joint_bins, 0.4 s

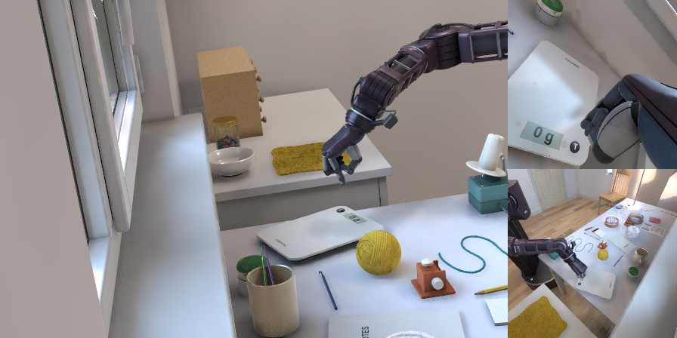R joints 75 77 -81 82 58 -58 52, 509 -516 96, 1 -1 -100, 79 -61 1, 0, tips 18 37 67, 15 38 104, 5 37 62, -8 34 56, -19 32 50. Torso joints 561. Camera 1828 425 705, -70 -63 -33, -63 77 -12

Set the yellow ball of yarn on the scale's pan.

145 89 123 116 126 115 125 0 128 128 128 128 126 128 128 128 128 128 128 128 128 128 128 130
